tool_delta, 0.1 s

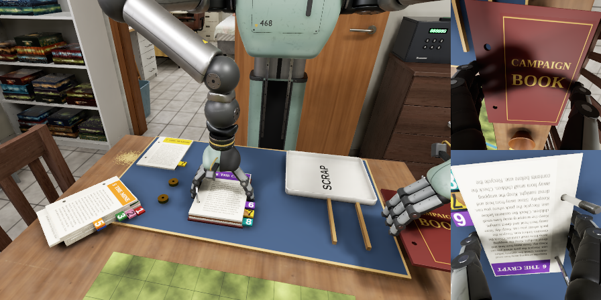R -13 473 535, -2 100 0, -98 -2 20, 126, tips 0 -78 143, 23 69 147, 0 69 147, -23 69 147. L 381 386 337, -4 100 1, 98 4 -21, 126, tips 0 79 143, 23 -72 146, 0 -71 146, -23 -72 146. Base. Camera 506, 0 54 84, 100 1 0

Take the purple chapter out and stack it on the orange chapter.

R500501501500500500486t500515505i500491501m500492501r500492502 L500500500500500500491t500482506i500510503m500512503r500510503 B500500500
